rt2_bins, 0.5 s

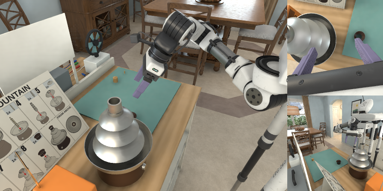R 621 204 287, 44 24 -87, 48 -88 -1, 84. Base. Camera 351 648 654, 38 -69 -62, -87 -49 0

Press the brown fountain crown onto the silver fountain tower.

0 170 86 57 127 131 98 55 128 128 128
